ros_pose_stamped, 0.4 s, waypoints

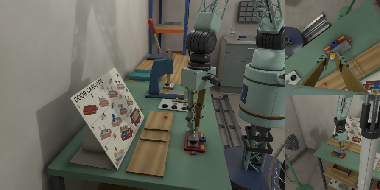R 460 579 878, 0 0 -100, 68 73 0, 24. Base. Camera 505 1465 1338, 19 -91 -36, -98 -20 -1
pose: {position: {x: 0.4600, y: 0.5788, z: 0.8784}, orientation: {x: -0.367, y: -0.930, z: -0.001, w: 0.000}}
gripper: {position: 0.0243}
base: {forward: 0.0000, left: 0.0000, turn_left: 0.000}

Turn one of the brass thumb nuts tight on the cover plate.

pose: {position: {x: 0.4600, y: 0.5790, z: 0.8786}, orientation: {x: -0.567, y: -0.824, z: -0.001, w: 0.000}}
gripper: {position: 0.0004}
base: {forward: 0.0000, left: 0.0001, turn_left: 0.000}
